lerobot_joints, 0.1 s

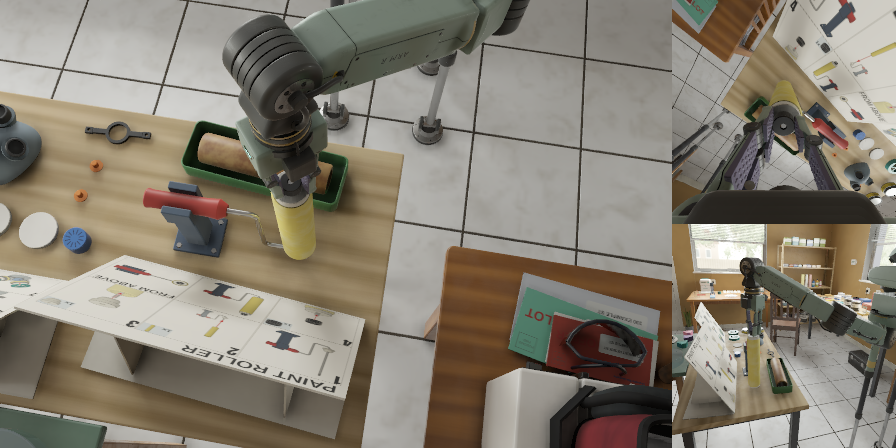R joints -26 109 73 67 78 113 95, 797 -98 1065, 0 0 -100, 63 -78 0, 26. Torso joints 618. Base. Camera 1103 5 1790, -33 -5 -94, -16 99 1
{"j1.pos": -25.8, "j2.pos": 109.3, "j3.pos": 72.9, "j4.pos": 66.6, "j5.pos": 77.9, "j6.pos": 112.6, "j7.pos": 95.2, "grip.pos": 21, "t1.pos": 618.1, "forward.pos": 0.0, "left.pos": 0.0, "turn_left.pos": 0.0}

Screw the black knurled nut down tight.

{"j1.pos": -26.3, "j2.pos": 110.5, "j3.pos": 74.6, "j4.pos": 66.8, "j5.pos": 76.0, "j6.pos": 111.5, "j7.pos": 123.3, "grip.pos": 12, "t1.pos": 617.3, "forward.pos": 0.1, "left.pos": 0.2, "turn_left.pos": 0.0}
